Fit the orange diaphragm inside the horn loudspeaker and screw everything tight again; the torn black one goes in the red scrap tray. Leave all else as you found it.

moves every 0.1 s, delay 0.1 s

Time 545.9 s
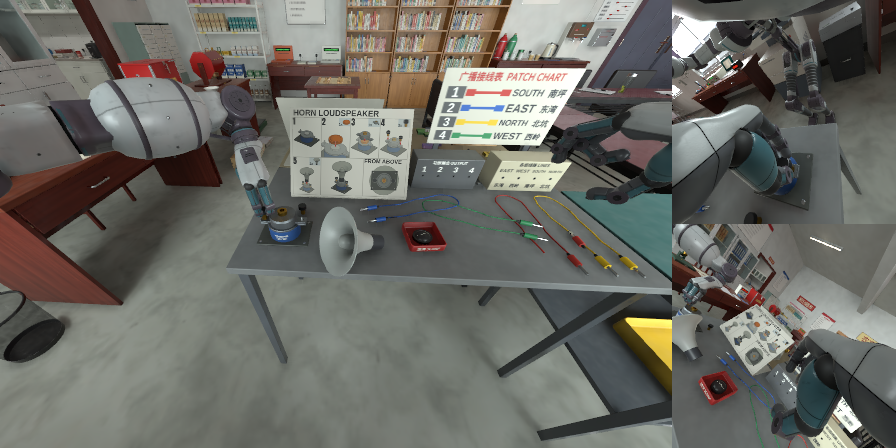C541 R605548336487589543454456577038t522518644i522598645m509554593e667535191 L448593376502600500460500592013t521460652i531426654m505426653e371529315

Re500498499 L499499500500554502500t506469488i498520492m501510495e534477520
L499499500500554502500t502486496i499508497m501504498e532461513
L499499500501552502500t499500500i501500500m500499500e524465508
L499499500501535502500i501499500
Lt500500499m500498500
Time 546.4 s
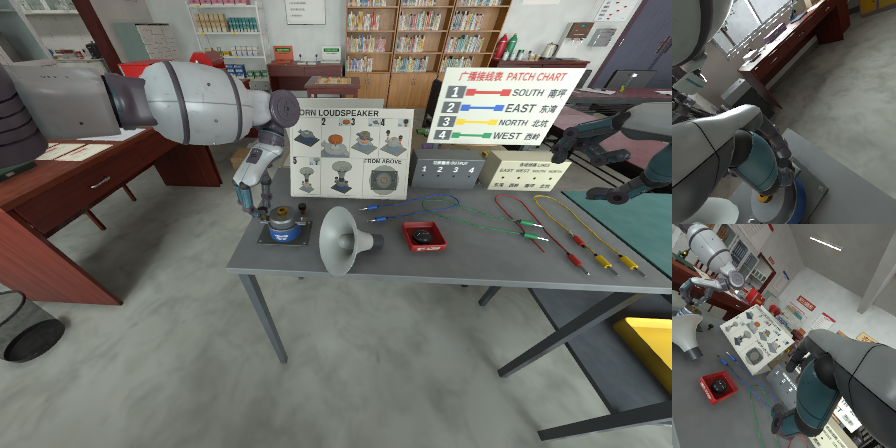C541 R605548336487589543455456577038t522518644i522598645m509554593e667536191 L448592377501600500552500585017t521463653i531425654m505426653e388517324

L498500499501485501500t500499499i500499500
L499500499501461501500t500500499i500497500m500497500e491505496
L499500499500449500500t501502499i500494500m500495500e485506493
L499500499500446500500t501502500i499495501m500495501e476504486
L499501498500445500500i499496501
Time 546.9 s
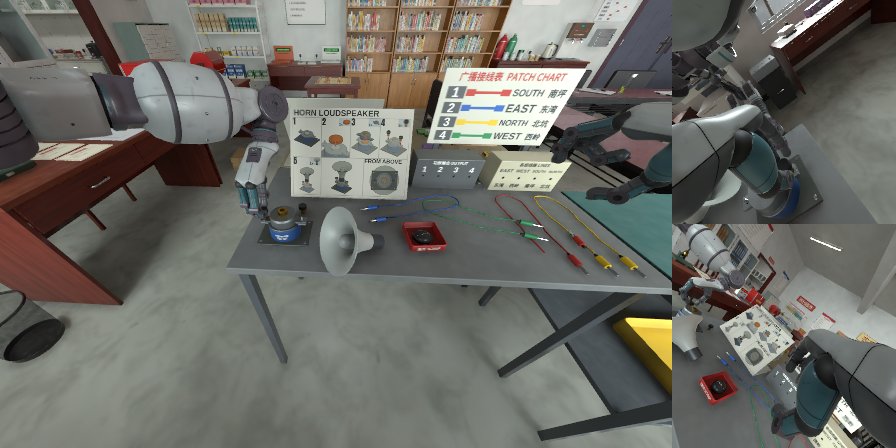C541 R605548336487589543454456577038t522518644i522598645m509554593e667535191 L448592376499600500505500600024t521465652i531421654m505421653e385517322

L500499499500445499500m501498501
L499500498500445498500
L500499498501445498500e455504464
L501499498501445498500
L501499499501445498500e458499458
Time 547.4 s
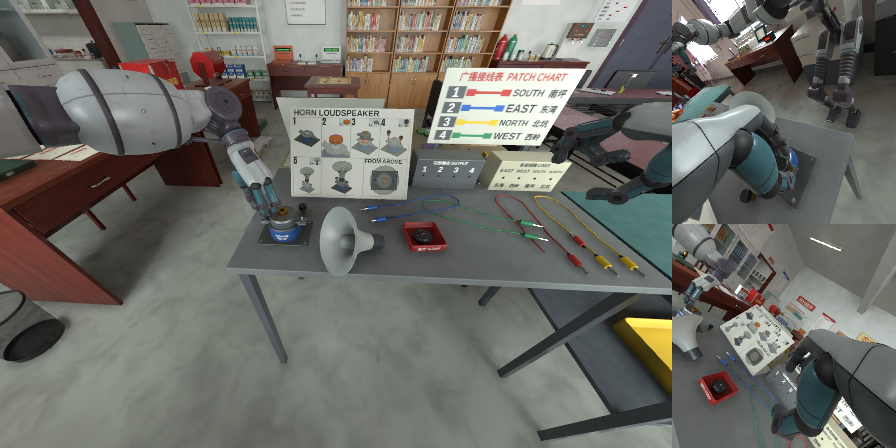C541 R606548336487589543454456577038t522518644i522598645m509554593e667536191 L448593376498600500418498558028t521467653i530418655m506418654e367521310

L501500499501449498500
L501499499501453498500e470496464
L502499499501457498500
L502498499502463498500e483492475
L502499499502468498500
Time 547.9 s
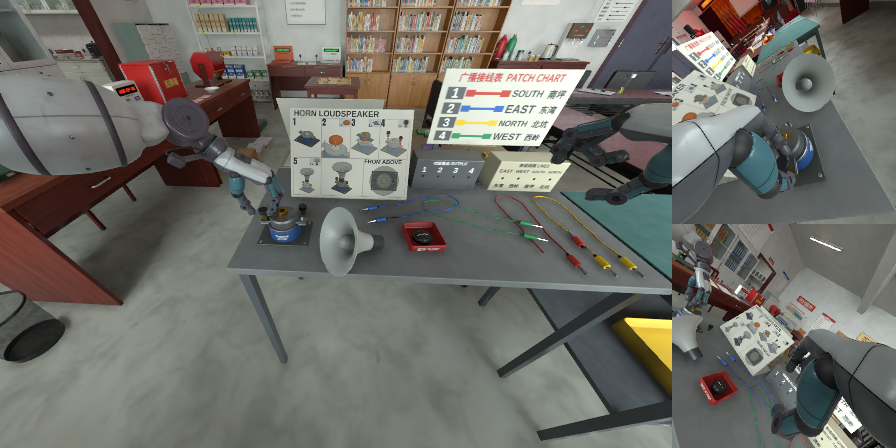C541 R606549336487589543454456577038t522518644i522598645m509554593e667536191 L448593376498600499403498475028t521467653i530419655m506418655e350519292

L502499500501470499500i500499500
L502500500501470499500e492499488
L502500500501470499500e492509491
L501500499501471499500e494513494
L502500500501470500500e495517498
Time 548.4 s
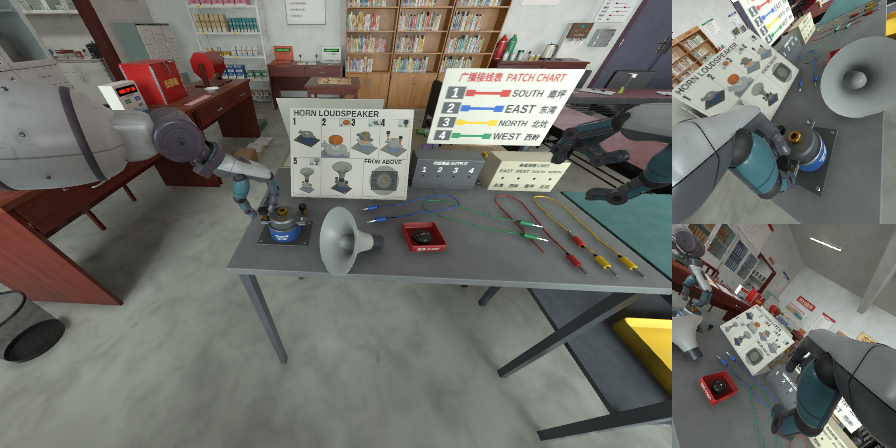C541 R606548336487589543454456577038t522518644i522598645m509554593e667536191 L449593375499600499430499428028t521467653i530418655m506418655e345518285

L502499501501467500500e498521503
L501499502501464500500i499500500
L501500501501462500500
L502499501501459501500
L502500501501455501500
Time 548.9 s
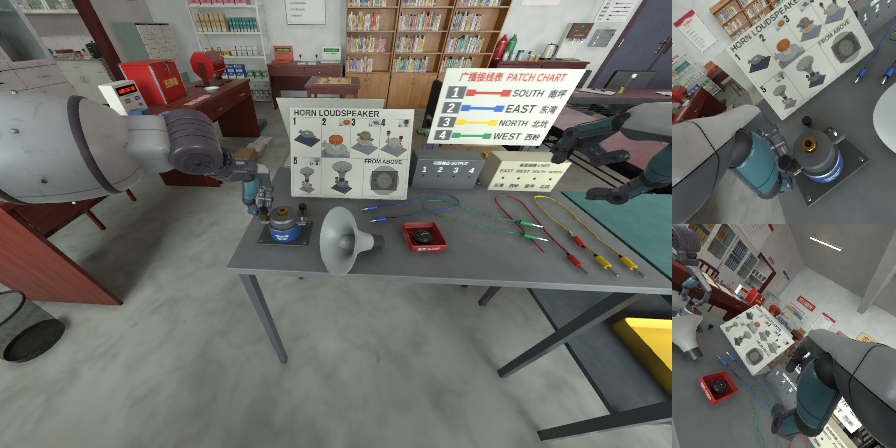C541 R606548336487589543454456577038t522518644i522598645m509554593e667536191 L449593376501600499488499401029t521467653i529417655m506418655e346524288

L502500501501451501500e534490539
L502500501500448501500
L501499502500447502500e545491544
L501500502499446502500e546491541
L501501501499446502500e551477537
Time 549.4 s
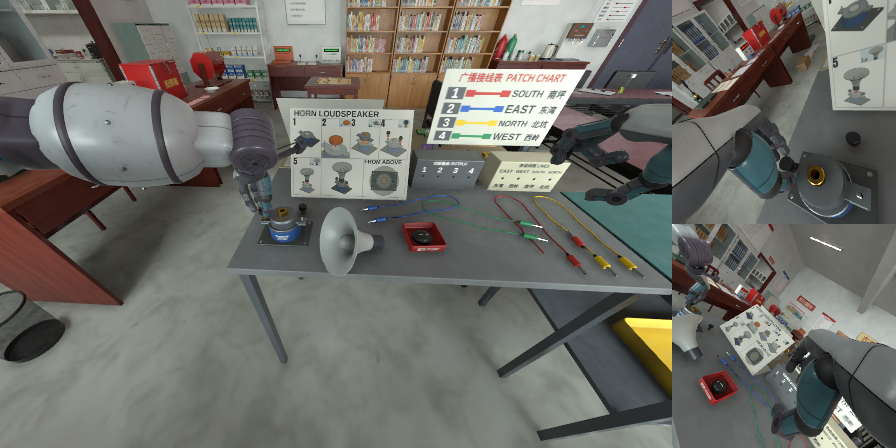C541 R606549337487589543454456577038t522518644i522598645m509554593e667536191 L449593377502600500573499431028t521467653i529418655m506418655e363521307

L501501501499446502500i501501500m500501500e551469531
L500499501499446502500t501497501i501505500m500505500e550465525
L499499501499448502500t501493501i500508500m500508500e543468518
L499498501499464502500t501490500i500508500m500505500e530478511
L500499501499485501500t501501500i500506500m500505500
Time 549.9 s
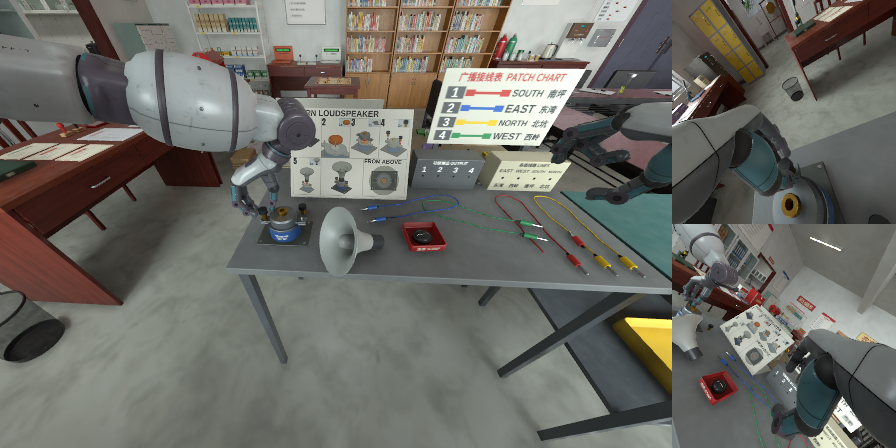C541 R605548336487589543454456577038t522518644i522598645m509554593e667536191 L449593377500600501598499520021t521465654i530423655m506424655e386507320

Lt501494498i500503499m500501499
Lt503478493i499512495m500506497
L500501500500501500500t505463486i499520491m500510495
L500500500500518500500t506457482i499524489m500511495
L500500499500541500500t506459483e482492487
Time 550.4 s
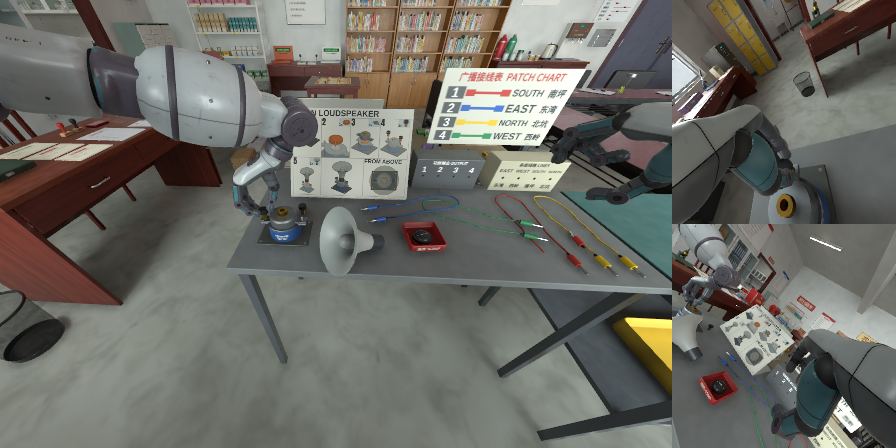C541 R605548336487589543454456577038t522518644i522598645m509554593e667536191 L449593377500600500597500523015t520462653i530426654m506427653e390504321

L500500498500553499500m501511495
L501500497500556499500
L501501497500557499500i500525489e450519470
L501500497500557499500e444531465
L500500497500555498500t502462484
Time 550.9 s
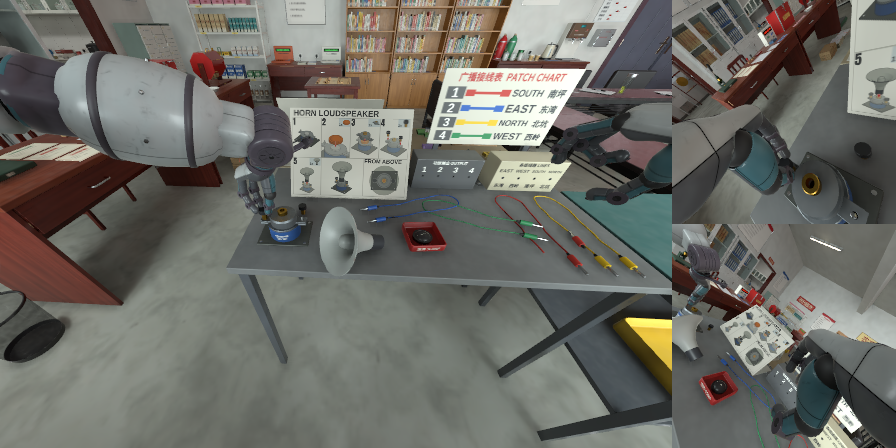C541 R605548336487589543454456577038t522518644i522598645m509554593e667536191 L450593377499600499573500432014t523461653i528424654m505428653e373505311

L500500497501554498500e450519456
L499500496501551498500
L499500496500547498500
L499500497500544498500t500463484i501528488e473512468
L499500497500539498500
